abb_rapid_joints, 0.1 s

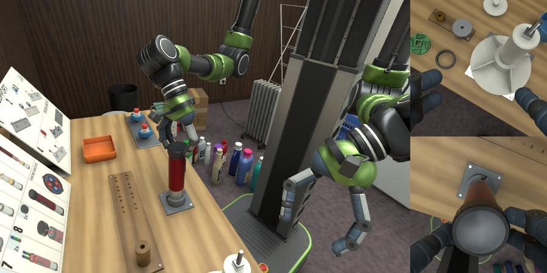R joints -9 10 96 41 -103 100, 507 -79 212, 0 0 -100, 17 -99 0, 45, tips 0 -31 145, 12 32 146, -12 32 146. L joints 22 -7 118 46 -90 74, 511 290 259, 52 8 -85, 16 -99 0, 69, tips 0 44 146, 12 -43 147, -12 -43 147. Torso joints 756. Base. Camera 826 335 573, -61 -60 -52, -74 67 8
T_ROB_R: MoveAbsJ [-9.3,10.2,96.3,41.2,-102.7,100.5], vmax, fine, tool0;
T_ROB_R: g_MoveTo 45.3;
T_ROB_R: Set_thumb [0.0,-30.7,144.7];
T_ROB_R: Set_index [11.5,31.8,146.3];
T_ROB_R: Set_middle [-11.5,31.6,146.4];
T_ROB_L: MoveAbsJ [21.7,-7.1,118.3,45.7,-89.9,74.4], vmax, fine, tool0;
T_ROB_L: g_MoveTo 69.5;
T_ROB_L: Set_thumb [0.0,44.0,145.7];
T_ROB_L: Set_index [11.5,-42.6,146.7];
T_ROB_L: Set_middle [-11.5,-42.6,146.7];
Set_torso [755.7];
Set_base [0.0,0.0,0.0];

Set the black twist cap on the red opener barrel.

T_ROB_R: MoveAbsJ [-9.3,10.1,95.6,41.0,-102.1,100.0], vmax, fine, tool0;
T_ROB_R: g_MoveTo 30.3;
T_ROB_R: Set_thumb [0.0,-15.2,140.9];
T_ROB_R: Set_index [11.5,18.1,143.4];
T_ROB_R: Set_middle [-11.5,17.8,143.5];
T_ROB_L: g_MoveTo 70.0;
T_ROB_L: Set_thumb [0.0,44.3,145.7];
T_ROB_L: Set_index [11.5,-42.9,146.7];
T_ROB_L: Set_middle [-11.5,-42.9,146.7];
